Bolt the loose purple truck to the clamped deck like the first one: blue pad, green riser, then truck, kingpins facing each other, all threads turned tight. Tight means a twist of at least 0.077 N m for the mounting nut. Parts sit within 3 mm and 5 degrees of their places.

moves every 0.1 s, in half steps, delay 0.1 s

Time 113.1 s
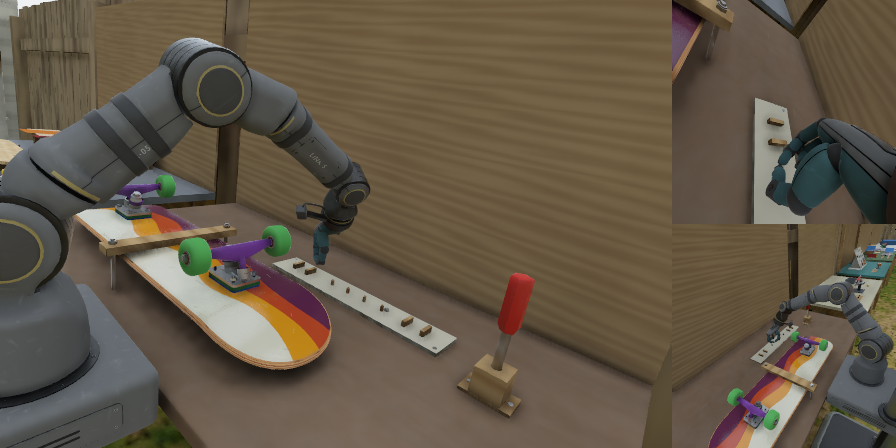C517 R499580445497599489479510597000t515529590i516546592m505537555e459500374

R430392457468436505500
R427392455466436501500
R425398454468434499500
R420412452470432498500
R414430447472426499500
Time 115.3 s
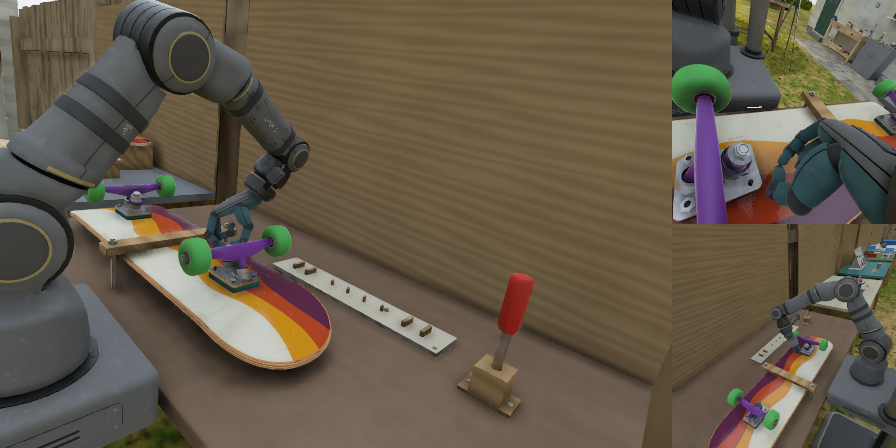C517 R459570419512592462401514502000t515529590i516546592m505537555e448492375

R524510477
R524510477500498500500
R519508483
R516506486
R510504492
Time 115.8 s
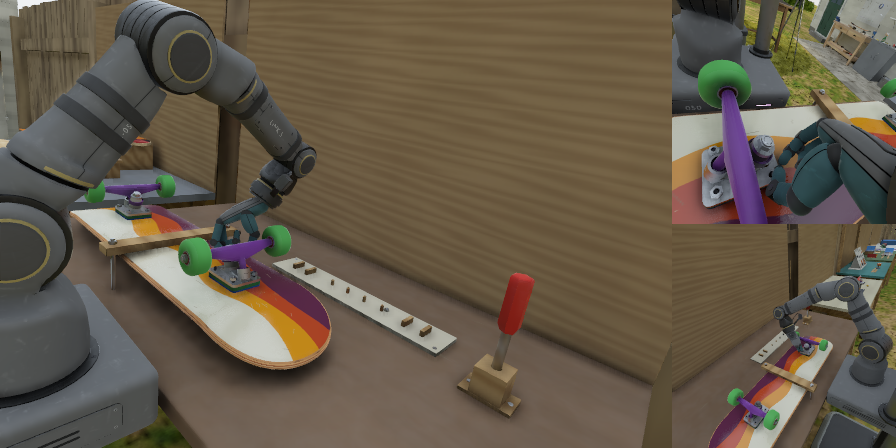C517 R463572414513592462401514500000t515529590i516546592m505537555e449492374

hold
hold
hold
R502502499
R502504499
hold
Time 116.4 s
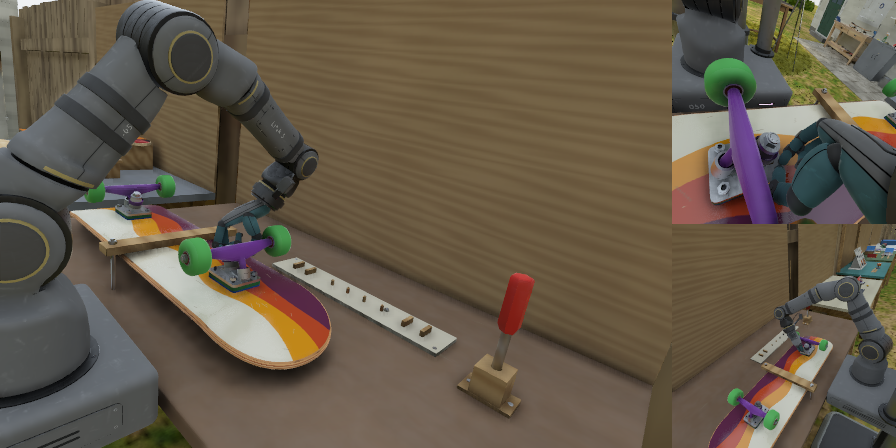C517 R464573414513592462401514500000t515529590i516546592m505537555e450492373

R500504500
hold
R502502499
R501502497
hold
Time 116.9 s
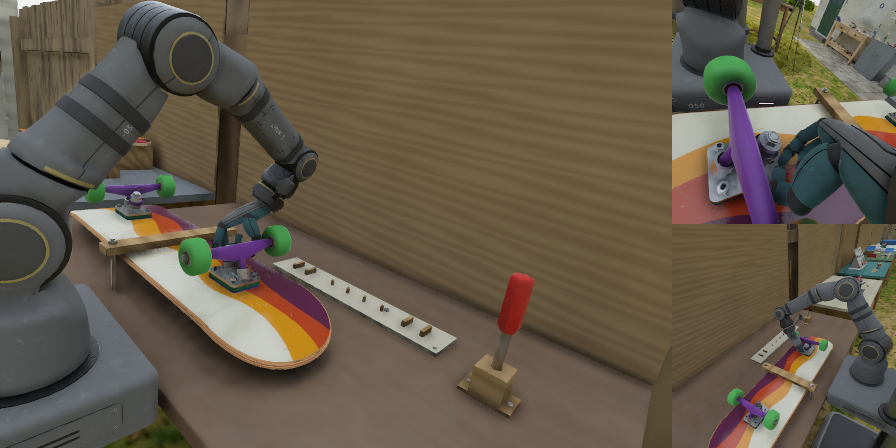C517 R464573414513592462401514500000t515528591i516546592m505537555e450493374

R501502497
hold
R502502499
R502502499
R502504499
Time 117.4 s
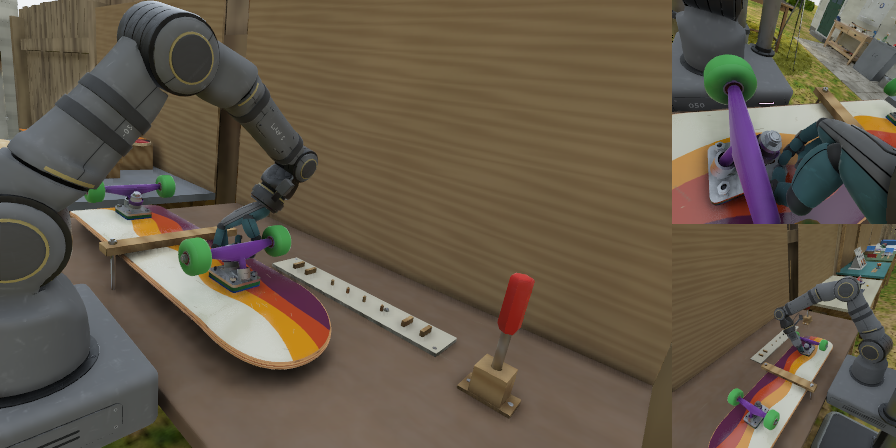C517 R464574414513592462401514500000t515529591i516546592m505537555e450493373

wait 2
R502502499
R502498499
R502494499
R502492499
R502492499
R500492500
R501494502i500495498m500501499
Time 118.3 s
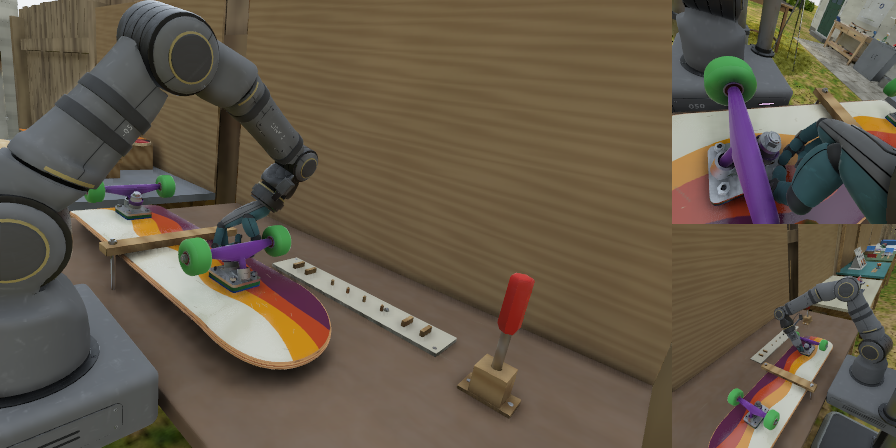C517 R464573414513592462401514500000t515531590i516545592m505537555e450492373

hold
Rt500500501i500500501m500500508
Rt499503502i500500501
hold
Rt500504500
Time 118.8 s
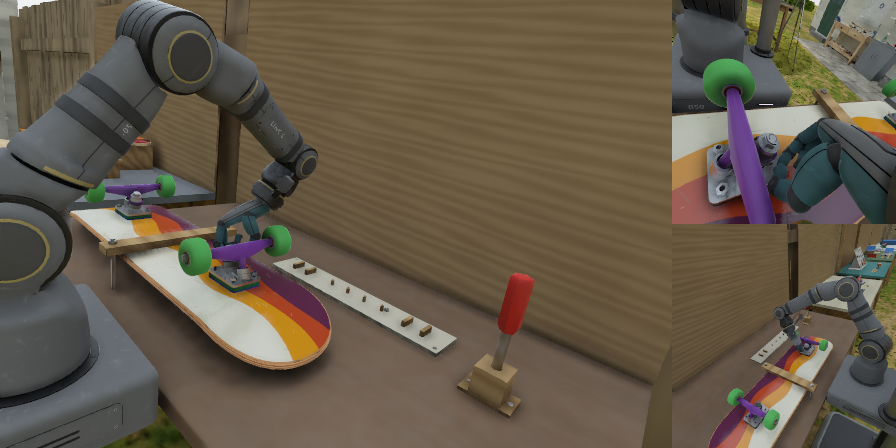C517 R464572414513592462401514500000t515532590i516543591m505537560e450492373

Rt500501499i500498499
Rt501502498i501496498m500500498
Rm500500497
R494496506t500502499
R483488517t500502499m500500497
R474470522505512496500
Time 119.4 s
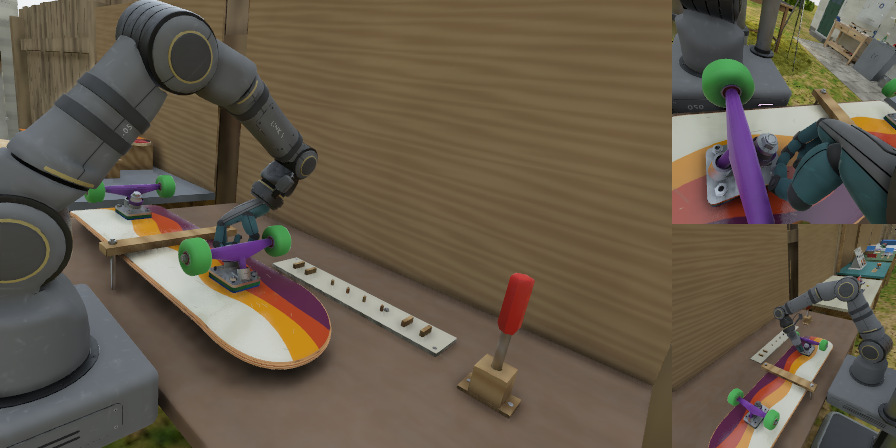C517 R463572414513592462401514500000t515534590i517542592m505537560e450492373

R476446521512528487500
R481424513517546477500
R491412505519558470500i500498499
R501414502517568469500
R509422501513572470500t500501499
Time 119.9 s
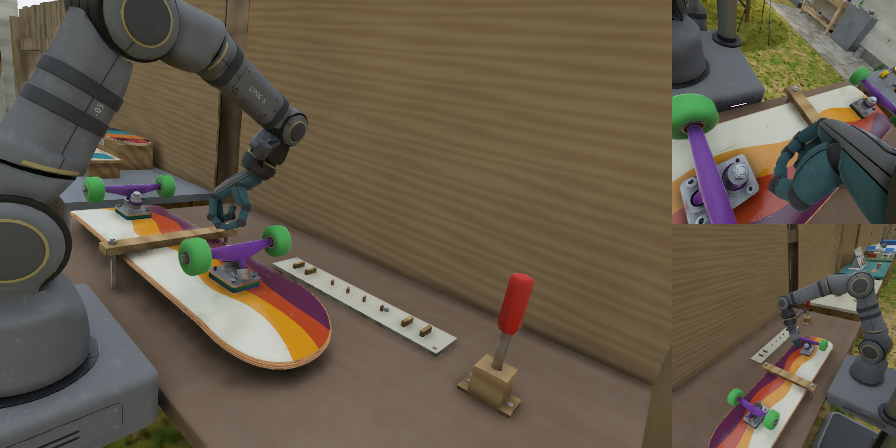C517 R459559418516593467408526528000t515533590i517542592m505537558e440486367

R518438502506574475500
R526454502502576480500
R533472503500578487500
R539484503500580494500
R542492505499580498500
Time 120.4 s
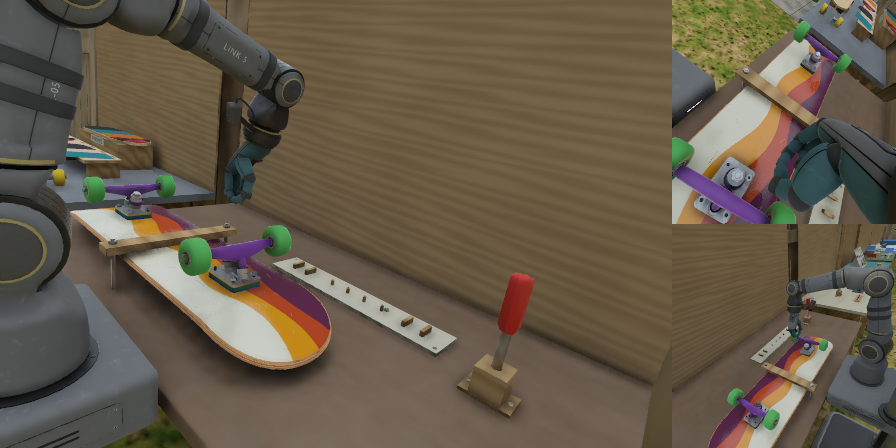C517 R463548418512592462442537572000t514533590i517542592m505537558e429481358

R543498502500580500500
R543500502500580500500
R545500501500580500500
R545500501500580500500
R545500501500580500500
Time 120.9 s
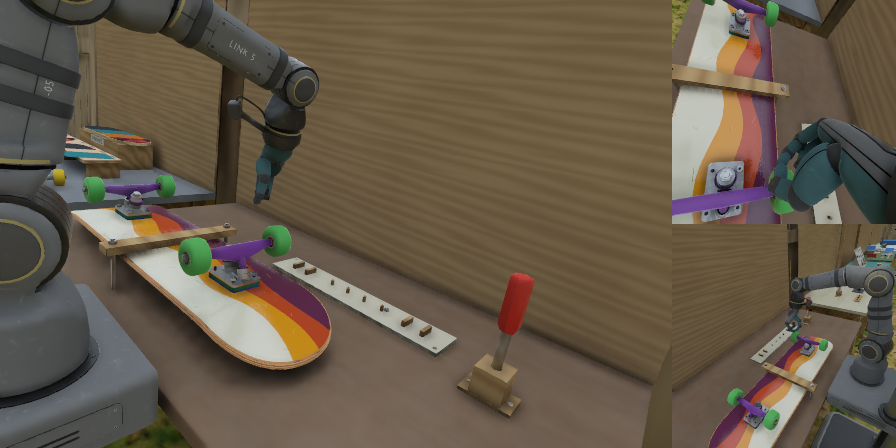C517 R471547419489592462492538592000t514533590i517542592m505537558e429481357

R544500499499580498500
R542498500499580498500
R542498500502580499500
R542500500502580499500
R544502499502580499500
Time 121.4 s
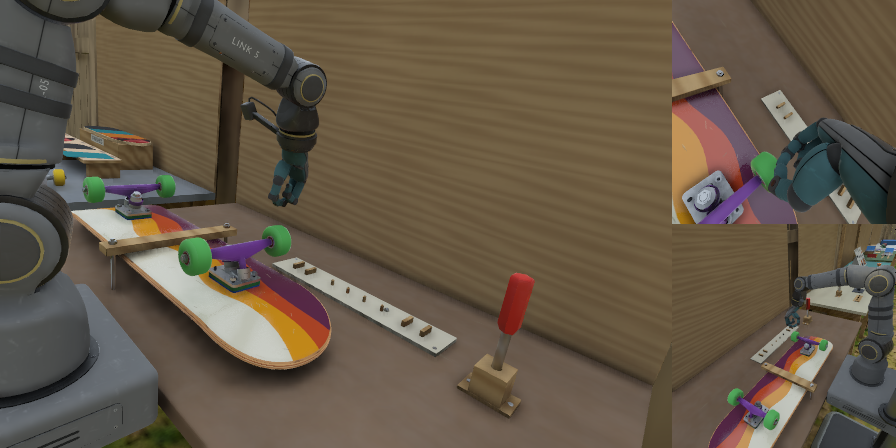C517 R480547419469592475546537581000t514533590i517542592m505537558e429481356

R546504499500580500500
R548508498501580497500
R551516499503580497500
R557526499504580494500
R564536501507580491500
